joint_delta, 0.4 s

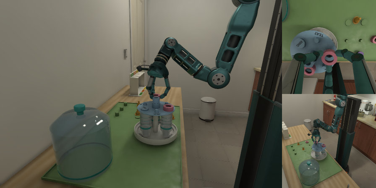R joints 12 5 123 39 -102 130, 424 4 185, 7 2 -100, -57 -82 -6, 39, tips 0 -27 152, 25 14 152, -24 14 152. Torso joints 836. Base. Camera 383 749 421, 14 -94 -30, -99 -15 -1

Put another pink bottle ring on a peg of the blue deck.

R508481478509537469485t500507498i490494497m510494497 B500500500
